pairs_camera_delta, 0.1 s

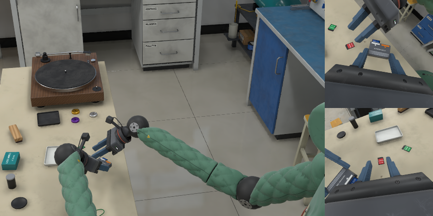R -267 176 1990, -82 50 27, -6 -55 83, 42. L -240 217 1893, 42 25 87, 81 34 -48, 59. Camera 2109, 2 -84 -55

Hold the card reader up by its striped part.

R: position x=-16 y=+20 z=+15 rotation rx=-0.3 ry=+1.1 rz=-1.3 | L: position x=-17 y=+5 z=-32 rotation rx=+0.1 ry=-1.0 rz=-1.4 grip=-10
